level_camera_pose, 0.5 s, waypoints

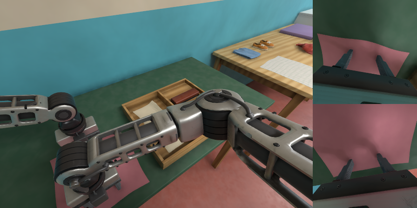R -148 466 114, 0 100 0, 83 0 55, 70. L -244 466 259, 0 100 0, 83 0 56, 70. Base. Camera 480, 0 69 72, 100 0 0
R463617278500600500583500555070 L439617315500600500583500556070 B500500500

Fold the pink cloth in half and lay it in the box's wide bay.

R463617278500600500583500555050 L439617315500600500583500555051
